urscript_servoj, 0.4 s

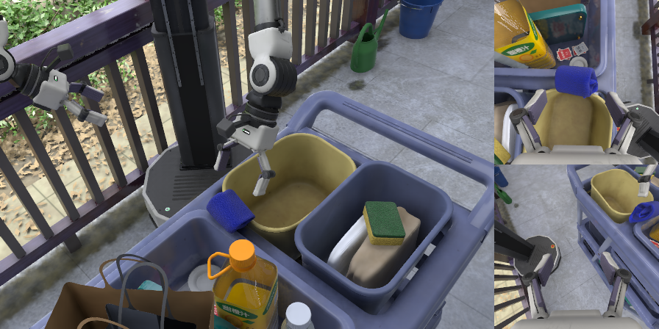R joints 120 1 85 51 -64 38, 579 -103 1104, -20 71 -68, 96 27 0, 80. L joints 110 3 64 47 -30 93, 768 194 1042, 39 -36 -85, -71 -70 -3, 96. Torso joints 818. Camera 1373 235 1699, -70 -2 -71, 3 100 -6
servoj([2.1003, 0.0197, 1.4827, 0.8896, -1.1121, 0.6669]) # right
rq_move(43) # right
servoj([1.9166, 0.0449, 1.1230, 0.8198, -0.5237, 1.6305]) # left
rq_move(1) # left
set_torso([0.818])

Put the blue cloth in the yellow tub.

servoj([2.1010, 0.0206, 1.4827, 0.8884, -1.1126, 0.6672]) # right
servoj([1.7762, 0.0200, 0.9396, 0.7938, -0.5506, 1.6956]) # left
